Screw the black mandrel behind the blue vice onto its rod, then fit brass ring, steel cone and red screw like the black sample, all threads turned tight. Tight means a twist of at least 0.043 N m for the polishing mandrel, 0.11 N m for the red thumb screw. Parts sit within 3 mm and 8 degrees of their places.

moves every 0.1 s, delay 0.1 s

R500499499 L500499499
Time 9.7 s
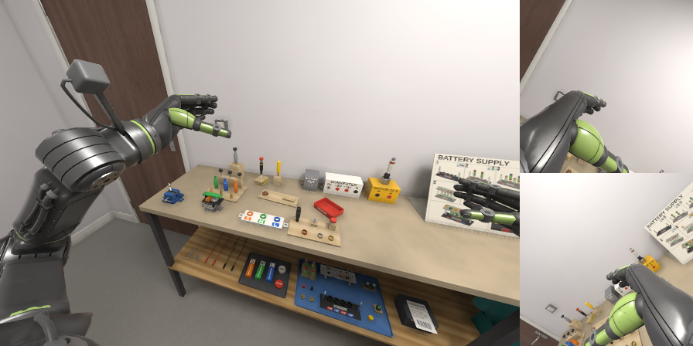C529 R601550319426507567567496574096t515488623i521606624m504606625r487607622l472604602e621597210 L478516344587516546537541417096t515512623i521394624m504394625r487393622l472396602e391573304 E524529

B500501503
B501505509
B503510518
B504516527
B505521536
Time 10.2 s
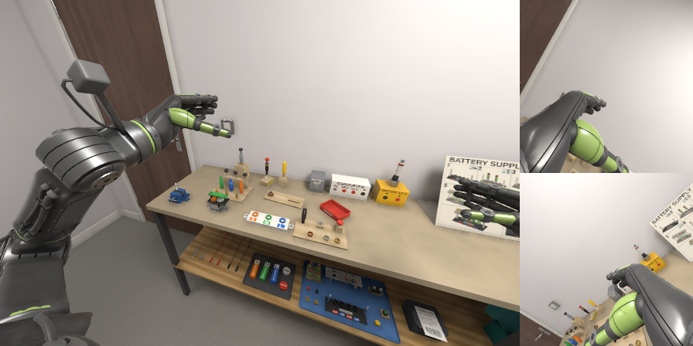C529 R601551319426507567567496574096t515488623i521606624m504606625r487607622l472604602e620597210 L477515345587516547537541417096t515512623i521394624m504394625r487393622l472396602e390573305 E524529

B506525544
B506529552
B507533559
B508536564
B508539569
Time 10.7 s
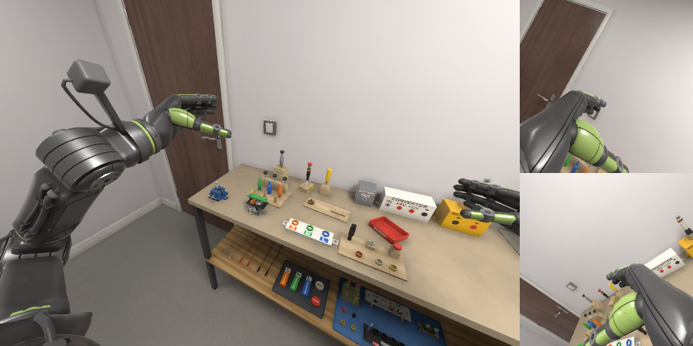C529 R601550319426507567567496574096t515488623i521606624m504606625r487607622l472604602e620597210 L478516344587516546537541417096t515512623i521394624m504394625r487393622l472396602e391573304 E524529

B508542573
B508544577
B508545579
B509545580
L498499498 B509545579
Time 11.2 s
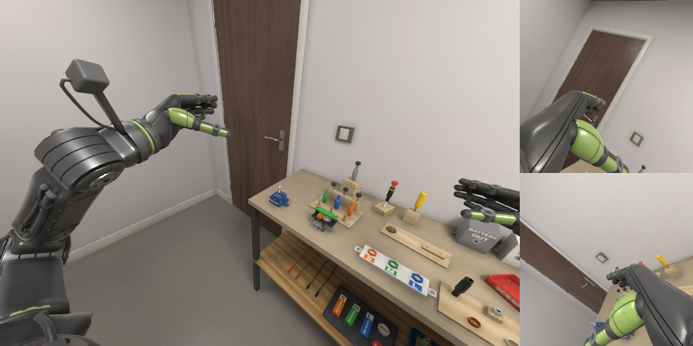C529 R601550319426508567567496574096t515488623i521606624m504606625r487607622l472604602e621597209 L478516344587516546537541417096t515512623i521394624m504394625r487393622l472396602e391573304 E524529

B509545579
B508543577
B508541573
B508539569
B508537564
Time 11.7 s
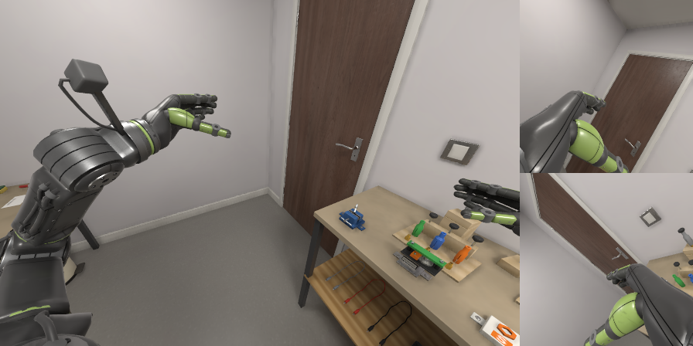C529 R601550319426508567567496574096t515488623i521606624m504606625r487607622l472604602e621597209 L477516344587516546537541417096t515512623i521394624m504394625r487393622l472396602e391573303 E524529

B507533559
B506529552
B505525544
B505521536
B504515528
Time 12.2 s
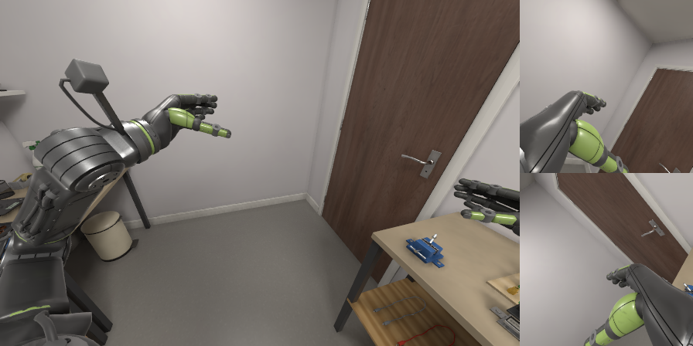C529 R601550319426508567567496574096t515488623i521606624m504606625r487607622l472604602e621597209 L478516344587516546537541417096t515512623i521394624m504394625r487393622l472396602e392573303 E524529

B502510519
B501506510
hold
hold
hold
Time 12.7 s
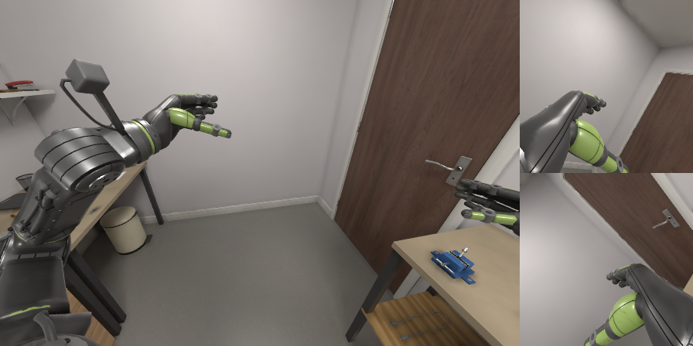C529 R601550319426508567567496574096t515488623i521606624m504606625r487607622l472604602e621597209 L478516344587516546537541417096t515512623i521394624m504394625r487393622l472396602e391573304 E524529

hold
hold
hold
hold
hold
E498500
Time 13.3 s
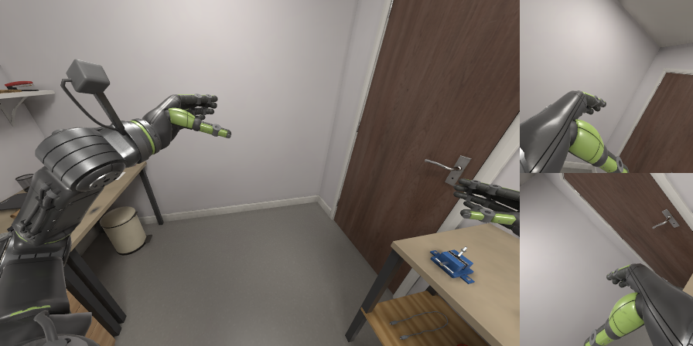C529 R601550319426508567567496574096t515488623i521606624m504606625r487607622l472604602e621597210 L477516344587516546537541417096t515512623i521394624m504394625r487393622l472396602e391573304 E524529

E485501
E461503
E429506
E398509
E373511
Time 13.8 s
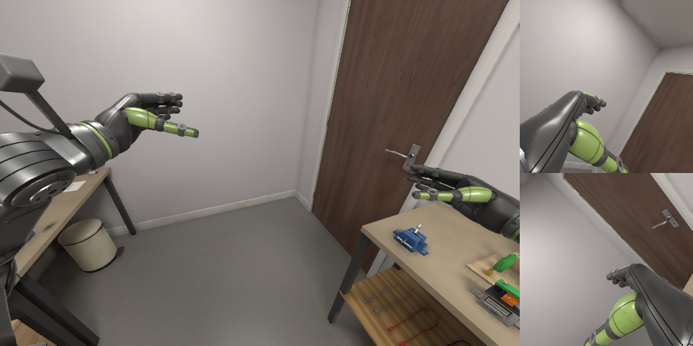C530 R574550342412508546546496589096t515488623i521606624m504606625r487607622l472604602e622596241 L449515335572516567557541429096t515512623i521394624m504394625r487393622l472396602e375572274 E509530

E356512
E349513
E352512
E365511
E387509
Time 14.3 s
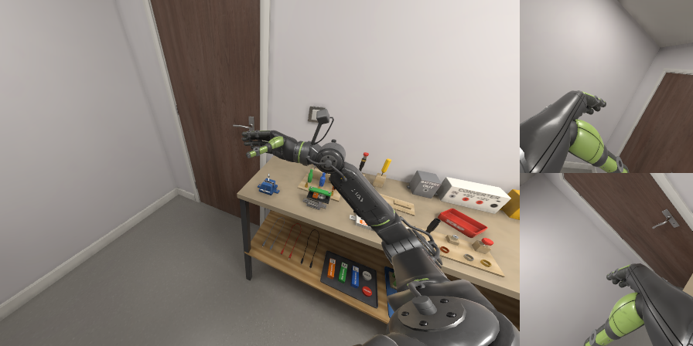C534 R471549362405508469469496595096t515488623i521606624m504606625r487607622l472604602e576595325 L388514268503516599591541490096t515512623i521394624m504394625r487393622l472396602e380571172 E464534

E417507
E451504
hold
hold
hold
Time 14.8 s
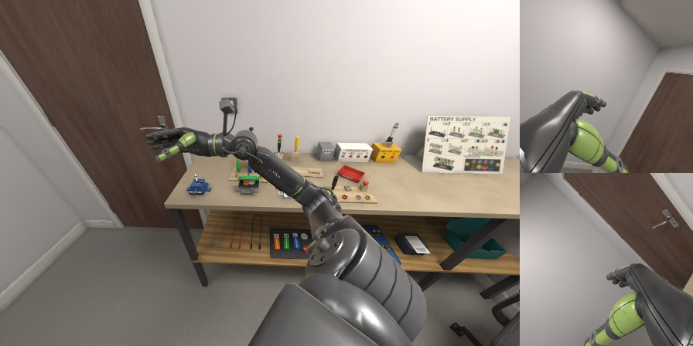C535 R434548348418508443443496582096t515488623i521606624m504606625r487607622l472604602e545594343 L381513234475516595590541517096t515512623i521394624m504394625r487393622l472396602e401571140 E447535

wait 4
Ri499500500m500493500r500499500
Ri497500500m500467494r500480501l501492504
Ri495500500m501445473r501448487l503463506
Ri495500500m502450457r502438457l507439486
Rm502474461r502460447l506448460
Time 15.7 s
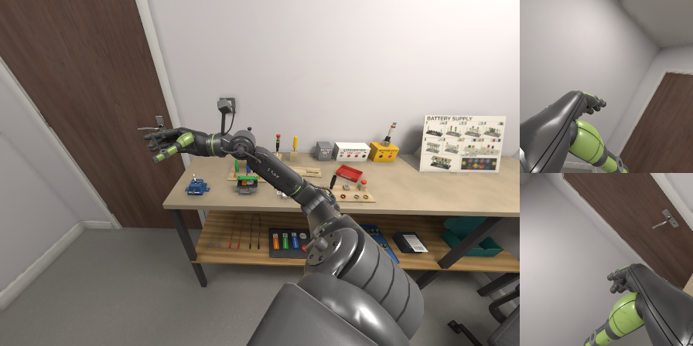C535 R433548348418508443443496582079t515488623i517605624m505559608r488566616l474578609e545594343 L381513234474516595590541517096t515512623i521394624m504394625r487393622l472396602e401571140 E447535

Rm501492479l504475456
Rr501499488l501496474
Rm500499495r500500498
Rm500500496r500500498
Rr500500498l500500498
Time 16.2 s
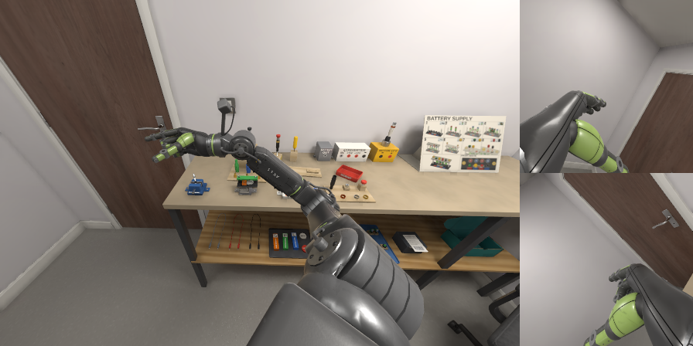C535 R433548348418508443443496582072t515488623i515605624m506543576r490540569l479538563e545594343 L381513234474516595590541517096t515512623i521394624m504394625r487393622l472396602e401571140 E447535

Rr500500498
Rr500500498l500500498
hold
hold
Rl500501499
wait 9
R502497499498500501500
R505493500494499504500
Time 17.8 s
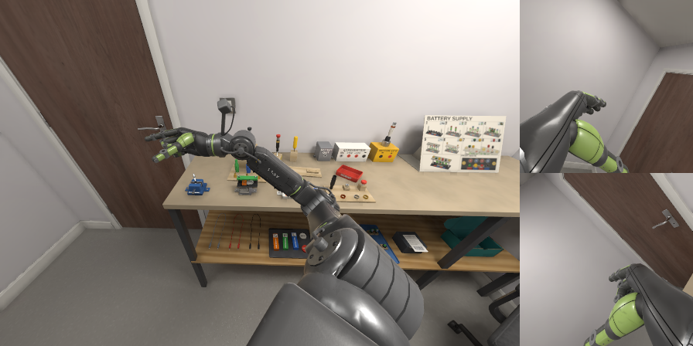C535 R433548348418507443443496582072t515488623i515605624m506543574r490540566l478539560e545594343 L381513234474516595590541517096t515512623i521394624m504394625r487393622l472396602e401571140 E447535

R508488500489498507500e505502498
R512484502485498509500e508501497
R517478504481497511500e509503495
R521475506476496514500e510504494
R526471510472495516500e512505493
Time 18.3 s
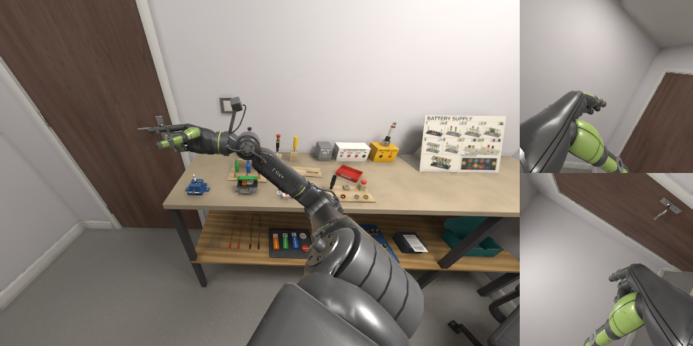C535 R440538350422478442439509579072t515488623i515605624m506543574r490540566l478539560e549596341 L381513234474516595590541517096t515512623i521394624m504394625r487393622l472396602e401571140 E447535

R532469516468494518500e514505492
R538467522465494521500e516505491
R545468527462493523500e517506490
R551470533460492525500e518505489
R556475539459492527500e518504488
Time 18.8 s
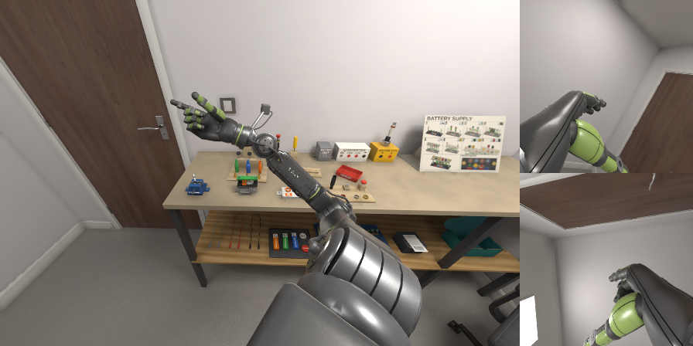C535 R461519363448420470423529557072t515488623i515605624m506543574r490540566l478539560e559598336 L381513234474516595590541517096t515512623i521394624m504394625r487393622l472396602e401570140 E447535

R561480543458491530500e518504487
R564488545457490532500
R566496546457490533500
R566504544459490535500
R564512540460491536500e517501486
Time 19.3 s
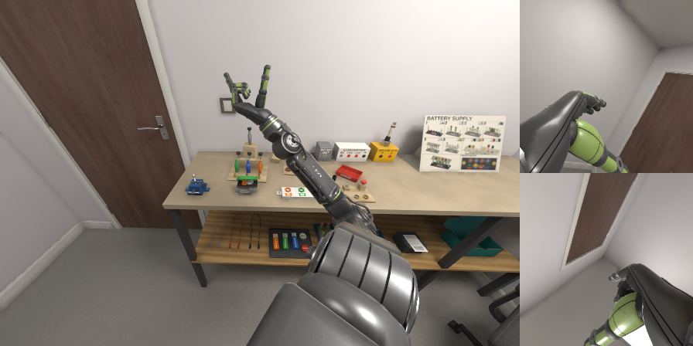C535 R498512390501409541403509523072t515488623i515605624m506543574r490540566l478539560e569599328 L381513234474516595590541517096t515512623i521394624m504394625r487393622l472396602e401571140 E447535

R561520535461492536500e519498486
R557525529464492536500e518498486
R551530523466493536500e515499486
R544532516467494534500e514498487
R537532509469495532500e514497487
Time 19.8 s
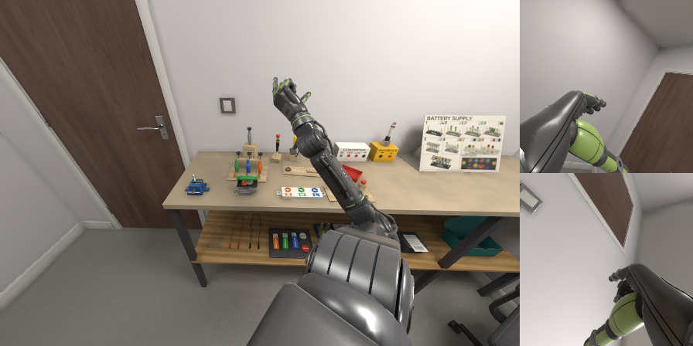C535 R530528409534472590412457520072t515488623i515605624m506543574r490540566l478539560e578598321 L381513234474516595590541517096t515512623i521394624m504394625r487393622l472396602e401571140 E447535

R530531503472496530500e514496488
R524528498475497528500e513495489
R518526494477498525500e511495490
R513522491479499521500e510494492
R510519490481499518500e509494493
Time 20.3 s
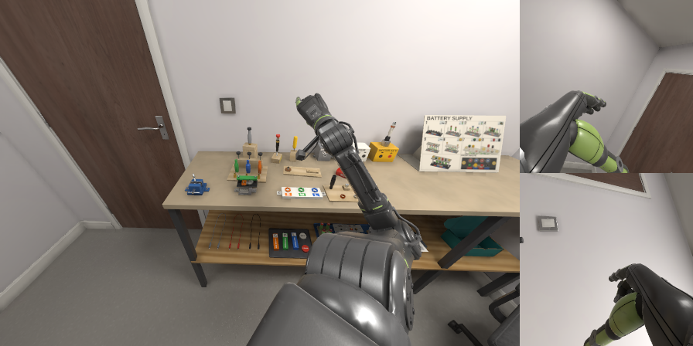C535 R545546409526535590441432544072t515488623i515605624m506543574r490540566l478539560e585595314 L381513234474516595589541517096t515512623i521394624m504394625r487393622l472396602e401571140 E447535

R507516490484499515500e508494493
R505512491487499512500e507495494
R503508492490500510500e505496496
R502505494493500507500e503497498
R500503496496500503500e502498499
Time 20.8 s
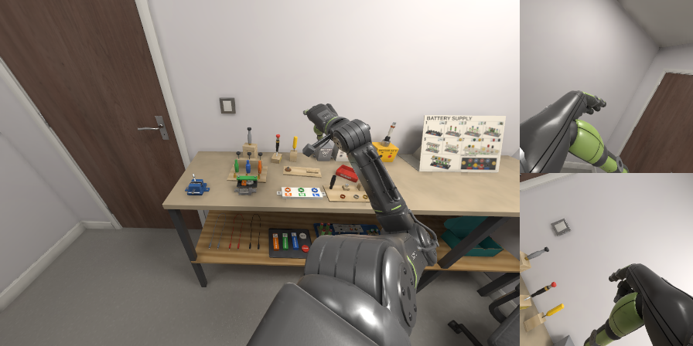C535 R548555403513562577458433561072t515488623i515605624m506543574r490540566l478539560e588593311 L381513234474516595589541517096t515512623i521394624m504394625r487393622l472396602e401571140 E447535

R500501498498500501500
hold
hold
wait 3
R498498500
hold
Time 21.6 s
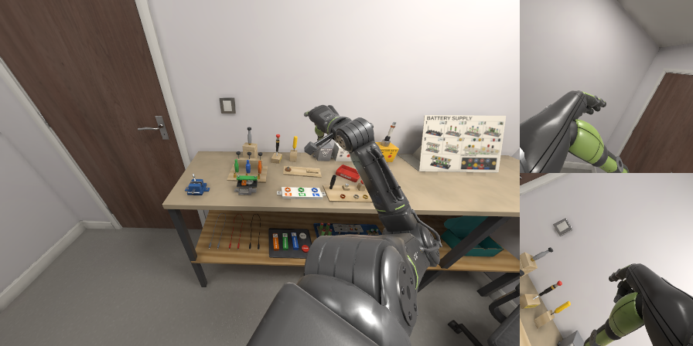C535 R548555403511564576459434563072t515488623i515605624m506543574r490540566l478539560e589593311 L381513234474516595589541517096t515512623i521394624m504394625r487393622l472396602e401570140 E447535

R499499500
hold
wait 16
R503503501499500500500t500509502i500485502
R507508501497499500500t500512502i500483502
R512513502494498500500t500513501i500485501
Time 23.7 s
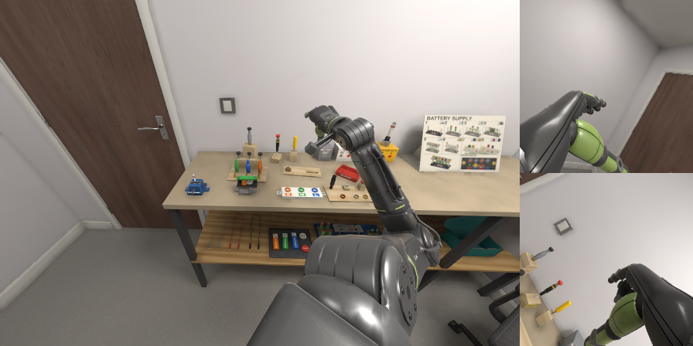C535 R549557403511566574459435564058t515495625i515593626m506543574r490540566l478539560e589593310 L381513234474516595589541517096t515512623i521394624m504394625r487393622l472396602e401570140 E447535

R516517503492497500500t500510500i500489500
R519520504490497500500t500509500i500490500
R519520504488497500500t500510500i500489500
R517518504488496500500t500509500i500489500
R516517504489496500500t500508500i500495500
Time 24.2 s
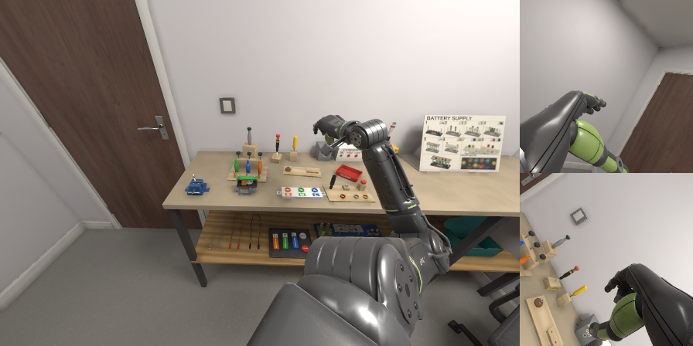C535 R559568404506579561455448572033t515511625i515575626m506543574r490540566l478539560e591592308 L381513234474516595589541517096t515512623i521394624m504394625r487393622l472396602e401570140 E447535

R515517503489496499500t500509500i500495500
R515516503488496499500t500509500
R515516504488497500500t500502499i500493499
R515516504489497500500t501515496i502482495m500500498r500500498l501500498
R514516503489496500500t500503500i499500500m500501500r500501500l501500500
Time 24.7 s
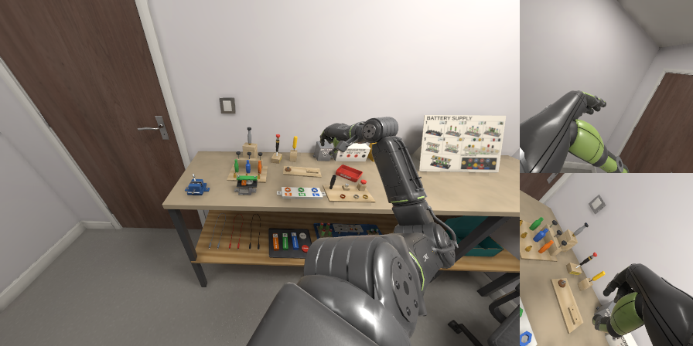C535 R568579406503591542449465579016t515523624i516564624m506543574r490540566l479539559e592588310 L381513234474516595589541517096t515512623i521394624m504394625r487393622l472396602e401570140 E447535

R514516503488496500500i499506501m500500501r500500501e503487506
R514517504488496500500m500500501r500500501
R514518504489497500500
R514519504489497500500
R514520504489496499500
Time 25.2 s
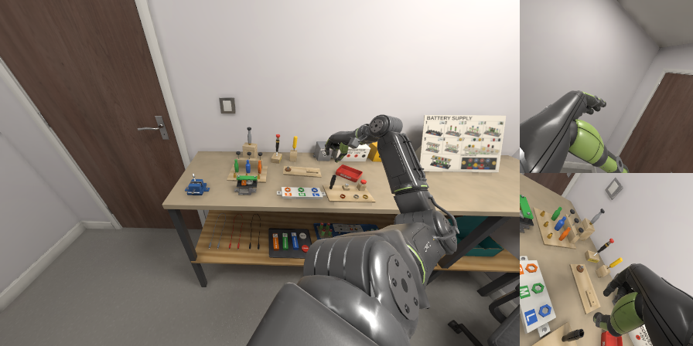C535 R576589407500598521443483581019t515524625i515570625m506544574r490540566l479539560e593582314 L381513234474516595589541517096t515512623i521394624m504394625r487393622l472396602e401570140 E447535

R514522504489496499500
R513523503489497500500
R511522502491497500500
R508520502493497499500
R503516501495499499500
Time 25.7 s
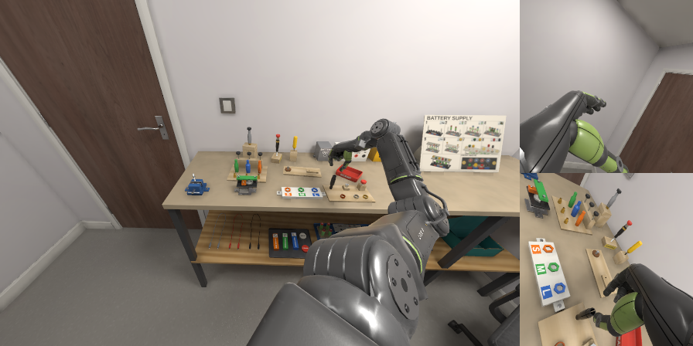C535 R583602408500600502438498578019t515523625i515570625m506544574r490540566l479539560e590577320 L381513234474516595589541517096t515512623i521394624m504394625r487393622l472396602e401570140 E447535

R500510500498500500500
R500504500
hold
hold
hold
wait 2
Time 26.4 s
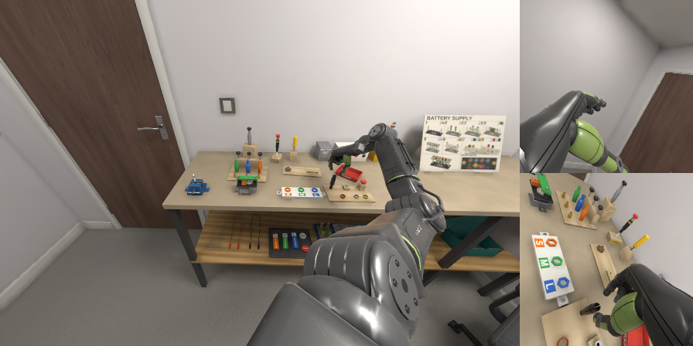C535 R584605408500600500438499578019t515523625i515570625m506544574r490540566l479539560e590578320 L381513234474516595589541517096t515512623i521394624m504394625r487393622l472396602e401570140 E447535

R498498499
hold
hold
hold
R500507501499500500500
R502515503499499499500
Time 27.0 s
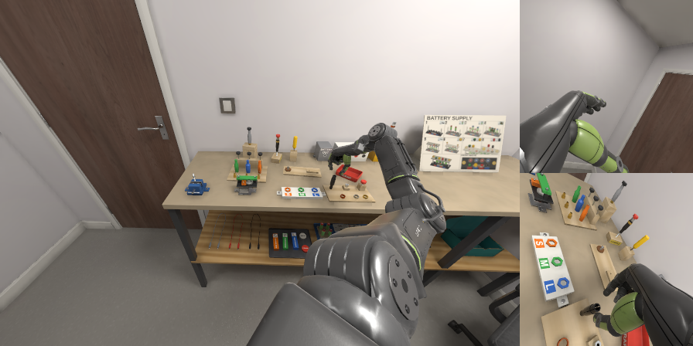C535 R584607408500600500438500578019t515523625i515570625m506544574r490540566l479539560e590578321 L381513234474516595589541517096t515512623i521394624m504394625r487393622l472396602e401570140 E447535

R501516503
R499513501500500500500
R499510500
R499506500
R499503499
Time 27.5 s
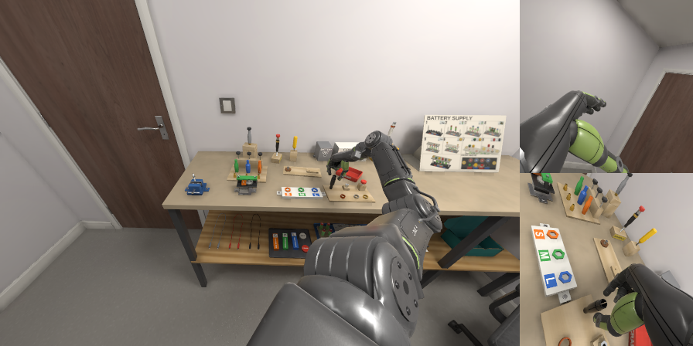C535 R584614409500600499437501578019t515523625i515570625m506544574r490540566l479539560e589579321 L381513233474516595589541517096t515512623i521394624m504394625r487393622l472396602e401570140 E447535

hold
hold
Rt500507500i500495500
hold
Rt500507500i500495500
Rt500505500i500495500
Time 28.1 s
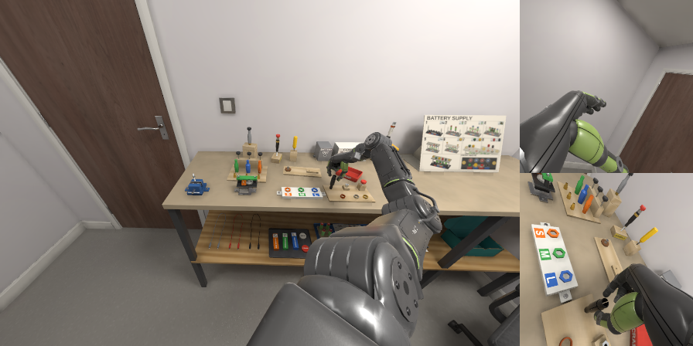C535 R584614409500600499437500578011t515529625i515566625m506543574r490540566l479539560e589580321 L381513234474516595589541517096t515512623i521394624m504394625r487393622l472396602e401570140 E447535

Rt500505500i501495500
Rt500505500i501495500
Rt500506500i501495500
Rt500504498i500496498
Rt501508497i501492497m500500498r500500498l500500498
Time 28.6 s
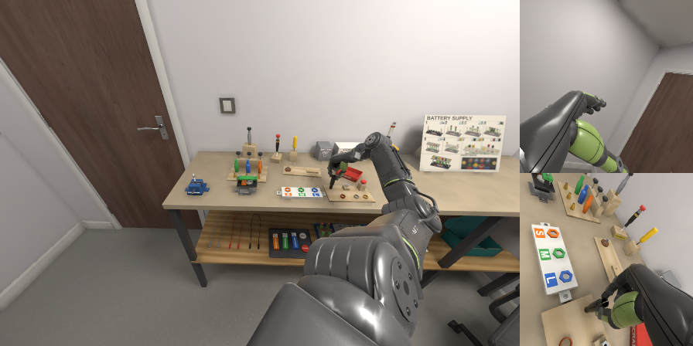C535 R584614409500600500437500578004t515534626i516562626m506543574r490540566l479539560e589580321 L381513234474516595589541517096t515512623i521394624m504394625r487393622l472396602e401570140 E447535

Rt501512495i501488496m500500497r500500497
Ri501489497m500500497r500500497l500500497
Rm500500497r500500497
Rm500500497r500500497l501501498
Ri502489496m500500497r500500497l501501498
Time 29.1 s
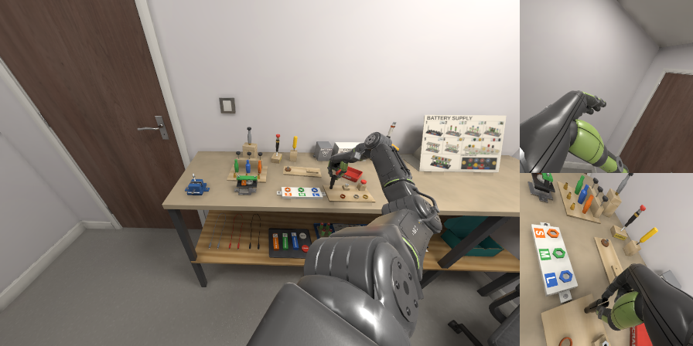C535 R584614409500600499437500578003t516535624i515561625m506544570r490540562l479540556e589580321 L381513233474516595589541517096t515512623i521394624m504394625r487393622l472396602e401570140 E447535

hold
R499497500t501513496i502487495m500500497r500501497l500500498
R499489500t501516495i502484495m500500497l500500498e502493501
R497480499t501517494m500500497r500501497l500500498
R486472498500499500500i503484494m500500497l500501498
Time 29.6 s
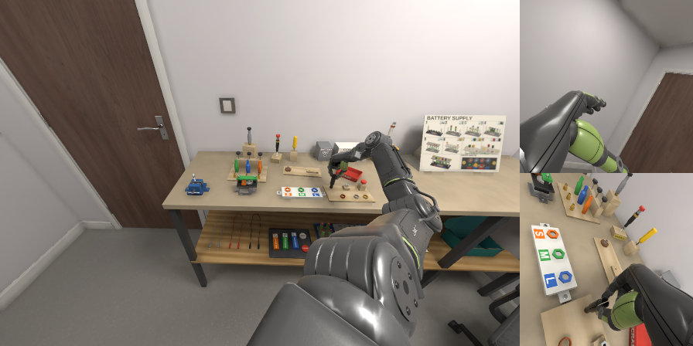C535 R584611409500600500437500578002t515535624i515561625m506544566r490541558l479540553e590578321 L381513233474516595589541517096t515512623i521394624m504394625r487393622l472396602e401570140 E447535

R473468499500498500500r499501498
R461471499500497500500
R453477499500497500500m500501499r500502499
R449481498500497500500
R448483498500497500500e496492508
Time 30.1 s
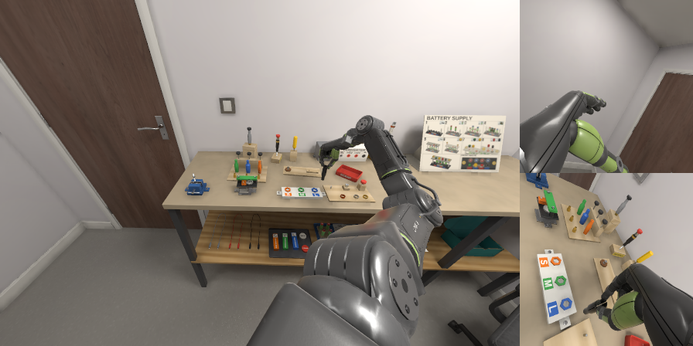C535 R566597409500600500434500575003t514535624i516561625m506545563r490542556l478541551e588575324 L381513234474516595590541517096t515512623i521394624m504394625r487393622l472396602e401570140 E447535

R448485498500496500500e495489510
R448486498500496500500t503516494e493488512
R448487498500496500500e491486514
R448487498500496501500
R448488498500496501500
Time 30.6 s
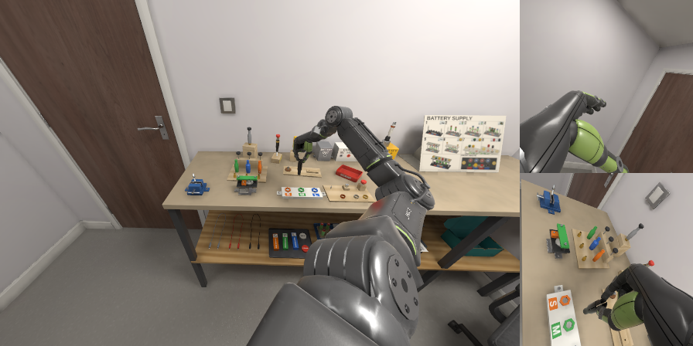C535 R537590408501600500429501570003t515535624i516560625m506545563r490543556l478541551e584568331 L381513234474516595589541517096t515512623i521394624m504394625r487393622l472396602e401571140 E447535

R448489498500496500500
R447489498500496500500
R447489498500496501500
R447490498500495501500
R448490498500495501500
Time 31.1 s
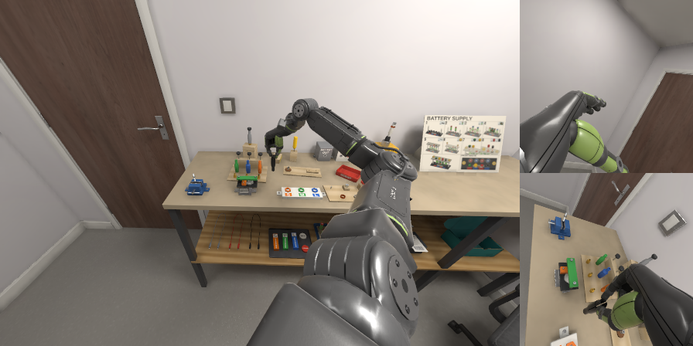C535 R508585408500600499423501564003t515535624i516560625m506545563r490543556l478541551e574555341 L381513234474516595590541517096t515512623i521394624m504394625r487393622l472396602e401571140 E447535

R448491498501496500500
R448491497501496500500
R447492497500496501500t504517494
R448492498500496501500
R448492498501496500500e459474509
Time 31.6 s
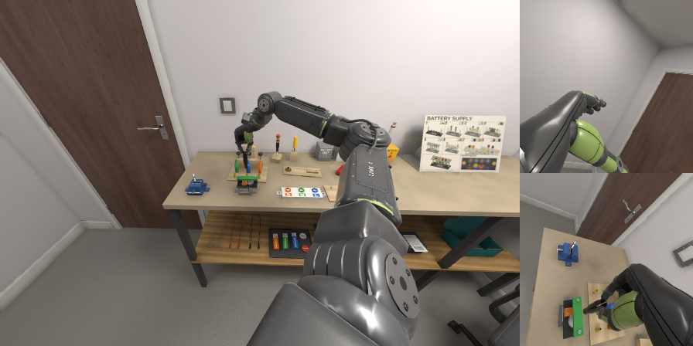C535 R479581407500600499418501558003t516535624i516560625m506545563r490543556l478541551e556541349 L381513234474516595590541517096t515512623i521394624m504394625r487393622l472396602e401571140 E447535

R448494497501496500500e456473506
R448494498500496501500
R448495498500497501500
R448498498501497500500e448488500
R449500498501497501500
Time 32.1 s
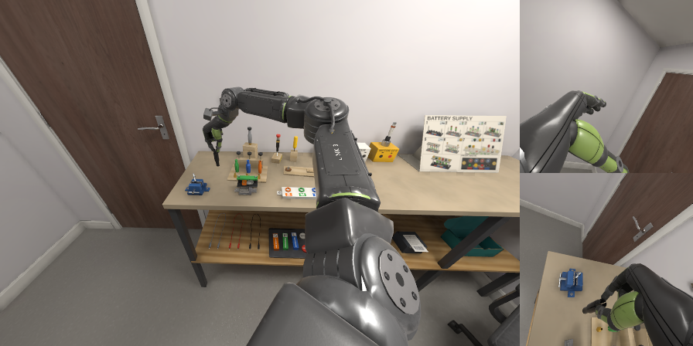C535 R450579406500600499414501552003t517535624i516560625m506545563r490543556l478541551e529530351 L381513233474516595590541517096t515512623i521394624m504394625r487393622l472396602e401570140 E447535

R455505498500498501500
R464511498500498500500t501517494
R477514499
R489514499501499501500e487503498
R497507499
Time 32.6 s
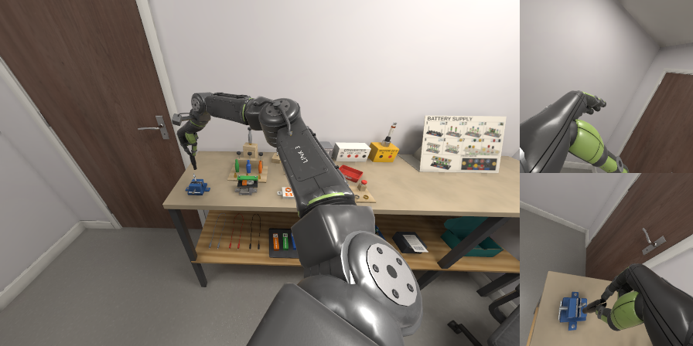C535 R430584406501600500412501548003t516535624i516560625m506545563r490543556l478541551e511533349 L381513233474516595590541517096t515512623i521394624m504394625r487393622l472396602e402570140 E447535

R501500499
R502499500
hold
hold
hold
